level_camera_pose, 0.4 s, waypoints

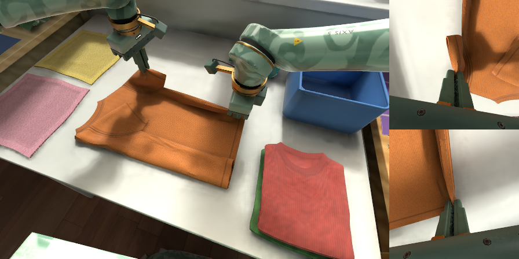R 116 406 314, 5 99 15, 32 -16 93, 3. L -147 362 446, 5 99 9, -57 10 -81, 4. Base. Head 12 57. Camera 447, 0 84 54, 100 0 0
R529601328505599515532484593003 L463590362505599509443510419004 B500500500 E500500

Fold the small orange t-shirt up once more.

R528599324510595528531470590005 L460584350507598519459520411000
